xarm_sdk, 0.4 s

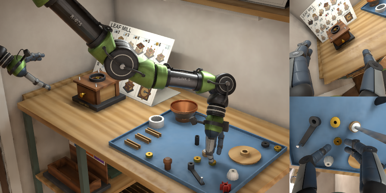R 478 -566 49, 5 2 -100, 94 34 5, 32, tips 0 -25 145, 12 24 146, -12 24 146. L 307 133 211, 88 -10 -46, -37 -76 -54, 126, tips 0 75 145, 12 -74 147, -12 -74 147. Base. Camera -570 -1291 880, 64 63 -44, 69 -72 -3
right.set_servo_cartesian([477.5, -566.3, 49.4, 177.0, 0.1, 110.2])
right.set_gripper_position(217)
right.move_thumb(0.0, -25.2, 145.4)
right.move_index(11.5, 24.0, 146.4)
right.move_middle(-11.5, 24.3, 146.4)
left.set_servo_cartesian([307.1, 133.1, 211.1, -130.3, -44.7, -65.5])
left.set_gripper_position(850)
left.move_thumb(0.0, 75.2, 145.4)
left.move_index(11.5, -74.0, 146.6)
left.move_middle(-11.5, -74.0, 146.6)
base.move(0.0, 0.0, 0.0)

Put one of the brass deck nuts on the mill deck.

right.set_servo_cartesian([476.7, -564.6, 43.2, 177.0, 0.0, 113.2])
right.set_gripper_position(220)
right.move_thumb(0.0, -26.0, 145.6)
right.move_index(11.5, 24.3, 146.5)
right.move_middle(-11.5, 24.5, 146.5)
left.set_servo_cartesian([307.0, 133.2, 211.1, -130.4, -44.9, -65.5])
left.move_index(11.5, -74.1, 146.5)
left.move_middle(-11.5, -74.1, 146.5)
base.move(0.0, -0.1, 0.0)
